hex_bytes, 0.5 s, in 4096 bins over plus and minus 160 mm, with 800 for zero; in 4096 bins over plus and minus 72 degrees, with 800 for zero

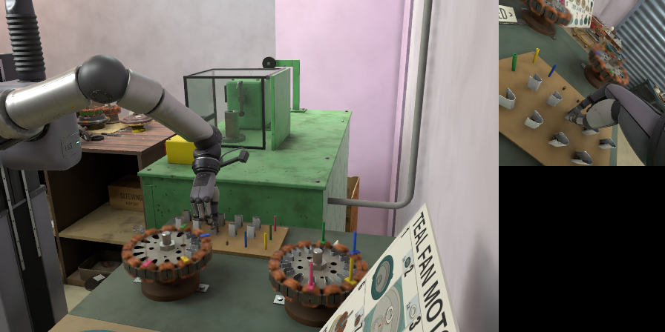R -94 420 889, 16 99 -5, -28 0 -96, 1, tips 13 30 105, 13 50 106, 5 37 62, -8 34 55. Base. Camera 449, -1 31 95, 100 3 0

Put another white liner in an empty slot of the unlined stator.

89C95E45B865837610FFF8008008008008008008008017E38008007F3800800800
